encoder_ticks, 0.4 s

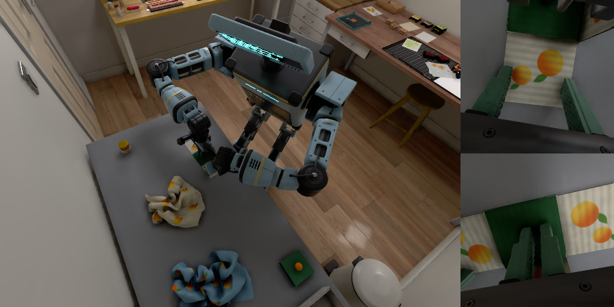R joints 119 32 -96 113 -96 85 -83, 452 -106 20, 1 -1 -100, -26 -96 1, 9. L joints 113 23 -90 97 94 -70 -38, 475 -7 16, -12 -35 -93, -94 34 0, 55. Torso joints 327. Base. Camera 861 331 930, -45 -31 -84, -62 79 5
3407,2410,958,3329,960,3011,1099,9,3329,2308,1028,3151,3116,1253,1616,55,327,0,0,2048

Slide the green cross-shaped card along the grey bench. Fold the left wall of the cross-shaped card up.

3450,2409,1001,3391,1021,3057,1156,10,3317,2306,1017,3148,3099,1265,1625,56,327,0,0,2048
